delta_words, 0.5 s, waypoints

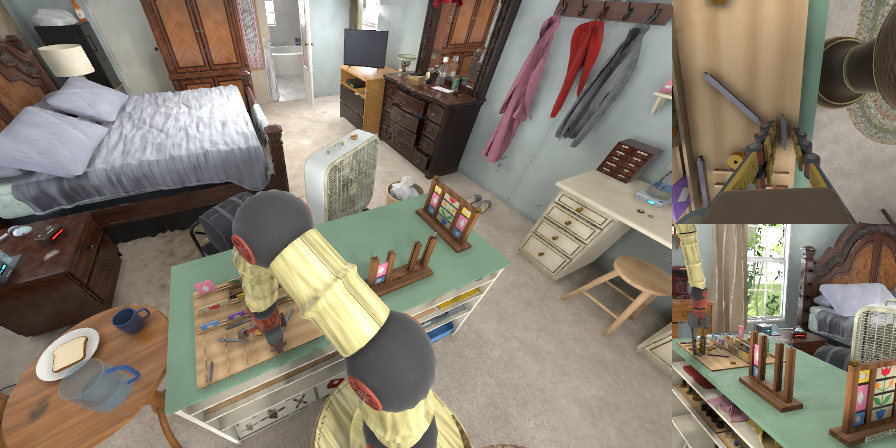R -199 916 354, 0 100 0, 49 0 -87, 24. Base. Camera 949, 0 69 72, 100 0 0

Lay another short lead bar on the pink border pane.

R right 1 down 2 near 1 tipaway 0 close 24 B500500500
